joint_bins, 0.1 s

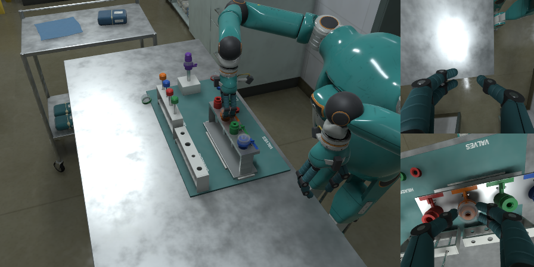R joints 98 59 -70 107 -82 92 167, 450 -141 152, 1 0 -100, 14 99 0, 32, tips 0 -25 145, 12 23 146, -12 25 146. L joints 95 92 -58 111 -70 102 -145, 400 337 251, 1 0 -100, -99 17 -1, 34, tips 0 26 145, 12 -25 147, -12 -25 146. Torso joints 464. Base. Camera 857 822 945, -23 -72 -65, -95 31 0

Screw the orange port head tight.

127 129 129 129 128 127 126 34 128 124 129 128 131 129 128 131 129 128 128 128 128 128 128 128 69 128 128 128 128 128 128 128 128 128 128 128 128 128
